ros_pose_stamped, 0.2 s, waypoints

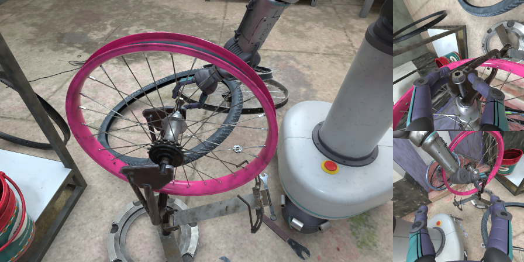R 301 -89 674, 18 87 -47, 93 -31 -22, 83, tips 0 -50 96, 8 49 97, -8 49 97. L 471 124 474, 74 18 -65, -67 30 -68, 25, tips 0 19 96, 8 -18 96, -8 -17 97. Camera 360 595 877, 11 -68 -73, -99 -15 -1
right_pose: {position: {x: 0.3009, y: -0.0888, z: 0.6741}, orientation: {x: -0.726, y: -0.455, z: -0.356, w: 0.373}}
right_gripper: {position: 0.0832}
right_thumb: {thumb_x: 0.0000, thumb_y: -0.0498, thumb_z: 0.0961}
right_index: {index_x: 0.0076, index_y: 0.0490, index_z: 0.0969}
right_middle: {middle_x: -0.0076, middle_y: 0.0490, middle_z: 0.0969}
left_pose: {position: {x: 0.4709, y: 0.1245, z: 0.4740}, orientation: {x: -0.565, y: 0.712, z: -0.177, w: 0.378}}
left_gripper: {position: 0.0249}
left_thumb: {thumb_x: 0.0000, thumb_y: 0.0187, thumb_z: 0.0958}
left_index: {index_x: 0.0076, index_y: -0.0175, index_z: 0.0965}
left_middle: {middle_x: -0.0076, middle_y: -0.0175, middle_z: 0.0966}

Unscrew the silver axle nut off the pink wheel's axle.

left_pose: {position: {x: 0.4711, y: 0.1240, z: 0.4747}, orientation: {x: -0.581, y: 0.744, z: -0.125, w: 0.306}}
left_gripper: {position: 0.0246}
left_thumb: {thumb_x: 0.0000, thumb_y: 0.0181, thumb_z: 0.0960}
left_index: {index_x: 0.0076, index_y: -0.0173, index_z: 0.0963}
left_middle: {middle_x: -0.0076, middle_y: -0.0176, middle_z: 0.0966}
